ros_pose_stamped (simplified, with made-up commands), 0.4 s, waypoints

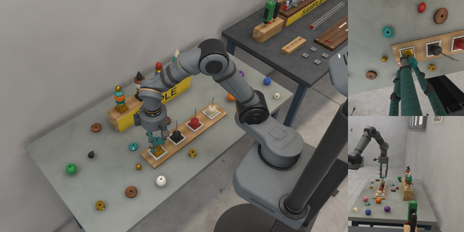R 492 177 952, 0 0 -100, 32 -95 0, 49. Base. Camera -16 763 2027, 38 -53 -76, -82 -58 0
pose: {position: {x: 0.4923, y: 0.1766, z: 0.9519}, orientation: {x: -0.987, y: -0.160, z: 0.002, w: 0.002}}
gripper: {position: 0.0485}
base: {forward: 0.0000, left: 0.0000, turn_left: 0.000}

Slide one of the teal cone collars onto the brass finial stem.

pose: {position: {x: 0.4925, y: 0.1764, z: 0.9250}, orientation: {x: -0.987, y: -0.160, z: 0.001, w: 0.002}}
gripper: {position: 0.0448}
base: {forward: 0.0000, left: -0.0001, turn_left: 0.000}
